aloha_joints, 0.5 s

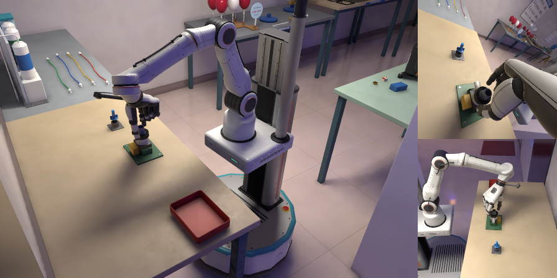R joints 0 16 91 -68 126 95, 515 -104 113, 0 1 -100, -74 -67 0, 46, tips 21 20 176, 22 113 178, 9 62 105, -14 57 94, -30 55 85. Torso joints 404. Base. Camera 1058 938 866, -54 -62 -57, -76 65 1
[0.002, 0.286, 1.593, -1.187, 2.191, 1.661, 0.34, 0.021, 0.020, 0.176, 0.022, 0.113, 0.178, 0.009, 0.062, 0.105, -0.014, 0.057, 0.094, -0.030, 0.055, 0.085, 0.404, 0.000, 0.000, 0.000]

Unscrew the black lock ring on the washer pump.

[0.003, 0.291, 1.618, -1.152, 2.143, 1.706, 0.34, 0.021, 0.020, 0.176, 0.021, 0.113, 0.178, 0.009, 0.061, 0.106, -0.014, 0.057, 0.094, -0.029, 0.056, 0.085, 0.404, 0.000, 0.000, 0.000]
